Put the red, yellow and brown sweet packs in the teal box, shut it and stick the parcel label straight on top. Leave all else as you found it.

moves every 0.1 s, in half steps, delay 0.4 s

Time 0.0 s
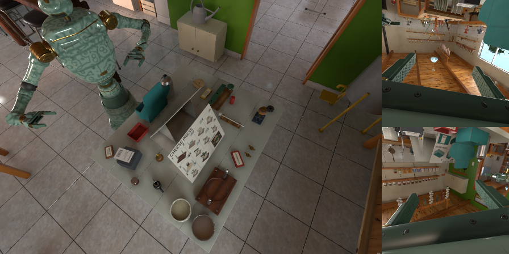C560 R268729404600507503495531595110e202726474 L387714501475507403596488474110e395714627

hold
L498500500500500498500
L496500499499504490500
L491500495499510478500
L487500492499518464500e518498483
L481502491497524448500e525494476
L479506491495530434500e526496472
L481508493493538422500e532494465
L483510496490544413500e535488461
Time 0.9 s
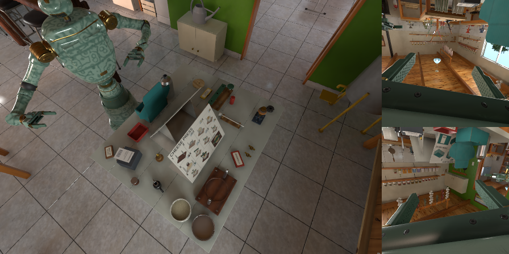C560 R268729404600507503495531595110e202726474 L386714501474508404595483473110e395715625

L492514499489550407500e537484459
L501516504488554401500e538478456
L513514506488560397500e540470454
L528512510488564397500e540462456
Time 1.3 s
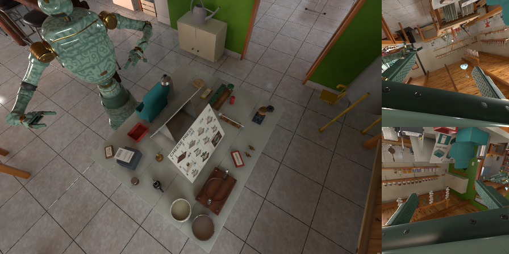C560 R268729404600507503495531595110e202726474 L381716499459521411566440455110e401714619

L540508513490564400500e537460459
L551504517495564404500e533460461
L557498518498562409500e527458464
L561490518501560417500e524456470
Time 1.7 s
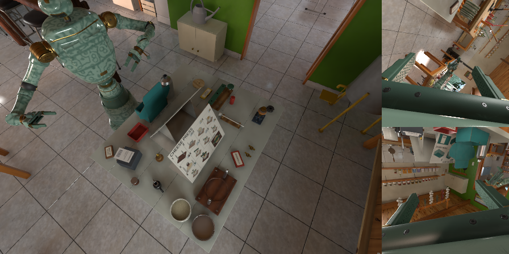C560 R268729404600507503495530595110e202726474 L381719499451548427489414451110e409709610

L561484518504554427500e521456473
L557482516506546441500e515464480
L548480514508536453500e512470486
L538482511507526465500e510474486
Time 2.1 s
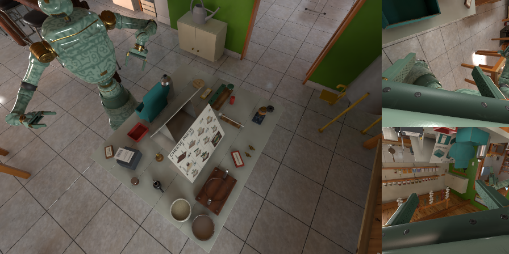C560 R268729404600507503495530595110e202726474 L390720502462572442424440475110e415701602

L523488507505516477500e505486495
L510494503503508490500e504490497
L502498502e501494496
Le500502500
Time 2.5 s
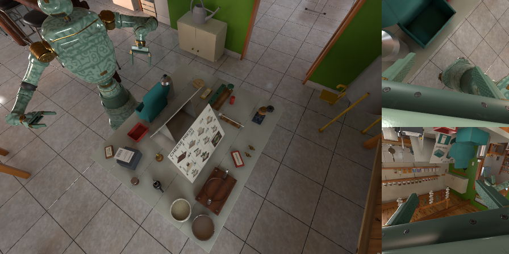C560 R268729404600507503495530595110e202725474 L404716505485588456401490513110e419693597

hold
hold
R500498500
R506494497502500498500
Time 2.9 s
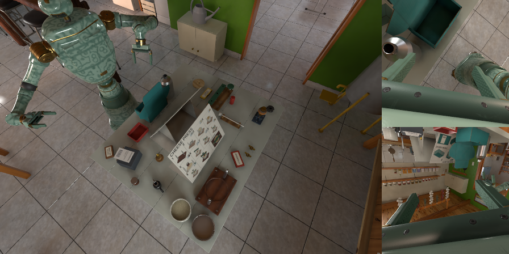C560 R268729404600507503495530595110e202726474 L407715506491591459402500521110e420690596

R517486494503502494500e505500493
R529476488507504489500e507500489
R540468482510504486500e510502483
R550458479514504484500e513506478
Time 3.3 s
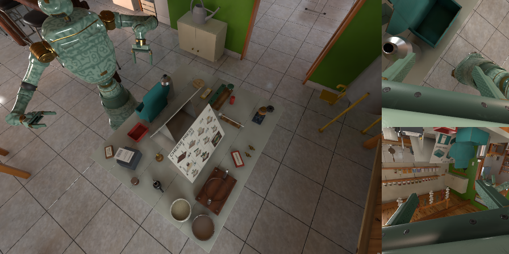C560 R268729404600507503495530595110e202726474 L407715506491591459402500521110e420691596

R559446476519504479500e517504476
R565436473525506474500e518504471
R569428472530506470500e522504469
R573420470538504467500e523502465
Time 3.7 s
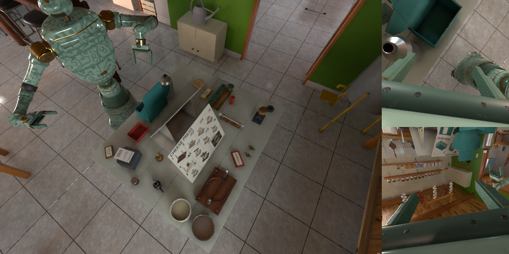C560 R274725402600499502499526597110e204726472 L407715506491591459402500521110e420691596

R574414468546502466500e527498460 L500498500
R574414468556500466500e527496460
R574416468564496465500e529494458
R574422468572492466500e531492457
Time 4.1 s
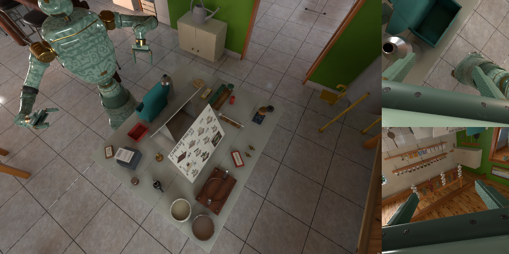C560 R287712396598482497504508600110e207727465 L407715506491591459402500520110e420691596

R575432470581490469500e531488457
R577448471589486474500e527482458
R580468477596484479500e526478456
R583490485599482485500
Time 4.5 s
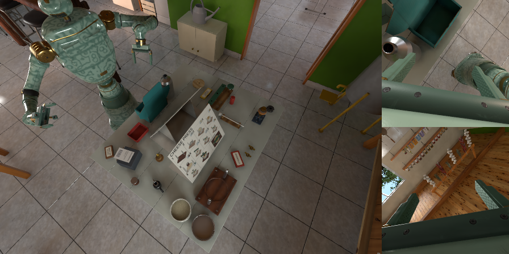C560 R305691388590458485498463593110e213725456 L407715506491591459402500520110e420691596

R582510495604482492500
R579522505606484496500
R577528516607486498500
R573532530605486502500
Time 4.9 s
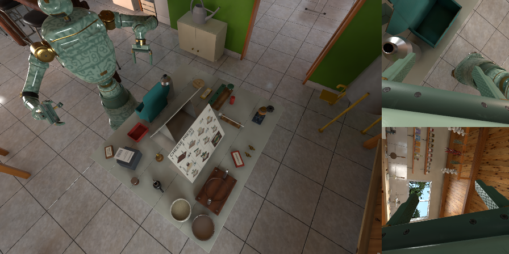C560 R322682382584458467478416549110e219722446 L407715506491591459402500520110e420691596

R567540547602486508500
R557548563597488517500
R543550579590492524500e532462465
R528552587581494529500e528458468
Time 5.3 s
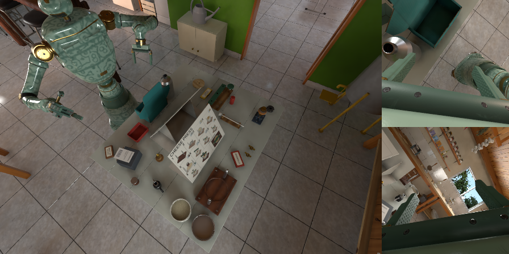C560 R337686383587481455471406484110e226717438 L407715506491591459402500520110e420691596

R510552589572496537500e524458470
R494548590562498540500e525458474
R481544585552500543500e521458477
R470538579542502543500
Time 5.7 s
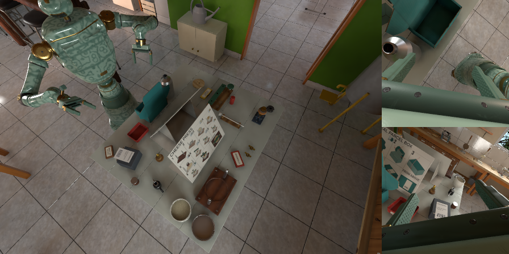C560 R350695395591520463482438423110e234710430 L407715506491591459402500520110e420691596

R461532570534504542500
R457526558526504541500
R456520546519504538500
R456516536514504532500
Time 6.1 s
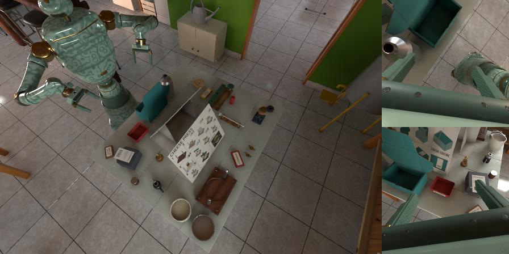C560 R350706413580557481494477403110e238702425 L407715506491591459402500520110e420691596

R460512530510504529500
R467508523507502523500
R474504516504502518500
R481502511502502512500
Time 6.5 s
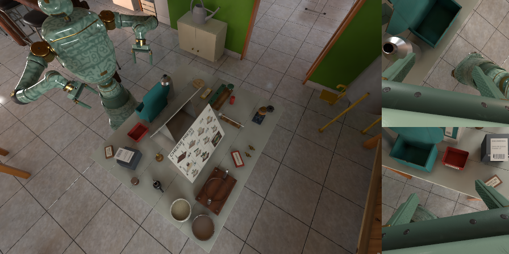C560 R340713427557582493493497400110e241695422 L407715506491591459402500520110e420691596

R491500505501500508500
R496500503
hold
hold
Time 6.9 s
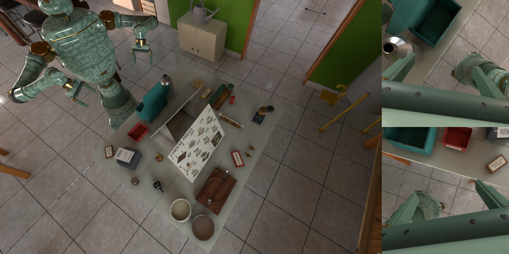C560 R334714431545589496491500400110e242691421 L407715506491591459402500520110e420691596

hold
B500502499
B499504498
B498507497
B497511495
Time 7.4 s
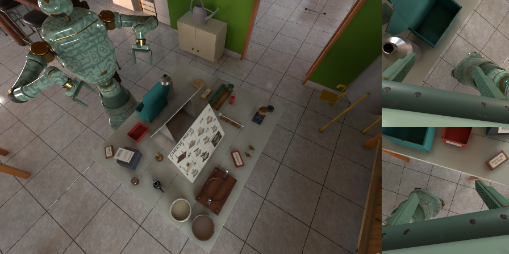C560 R333715432542591496491500400110e243690421 L407715506491591459402500520110e420691596

B496514494
B495517493
B495520491
B494523489
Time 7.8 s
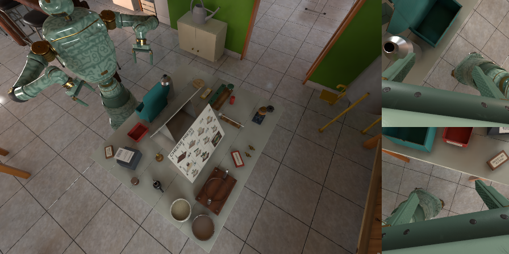C560 R333715433542591496490500400110e243690422 L408715507491591459402500521110e421691597

B493526488
B493529487
B492531486
B491534485
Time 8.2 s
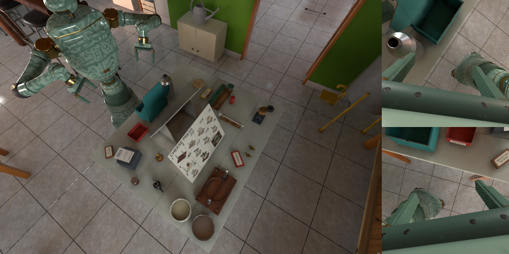C560 R334714439542591495488500401110e244690430 L411714511490591459403500524110e426691601

B491536484
B490538483
B489542481
B489544481
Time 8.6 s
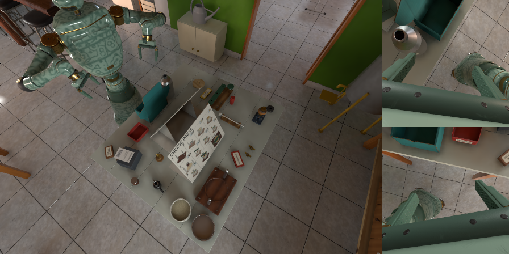C560 R337715449541591493484500401110e246690442 L417715518488591460404500527110e434691606

B489546480
B488547479
B488549478
B488550477
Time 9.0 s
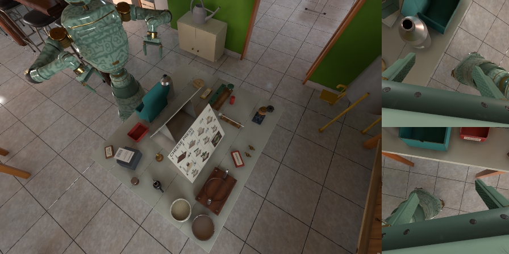C560 R341715461541591491479500402110e249690459 L424714526486591460405500533110e446691613

B487551477
B487552477
B487554476
B486555475
